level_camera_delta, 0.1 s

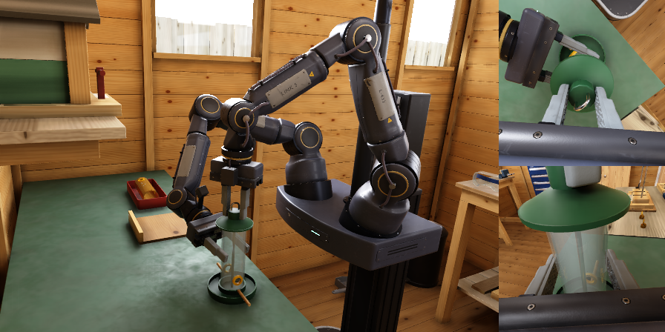R -15 444 808, 67 24 -70, -72 0 -69, 57. L -17 343 809, 0 100 0, 91 0 -41, 32. Base. Camera 550, 1 28 96, 100 -5 0

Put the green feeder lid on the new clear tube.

R500505500501500501495 L501502501500560500468 B500500500
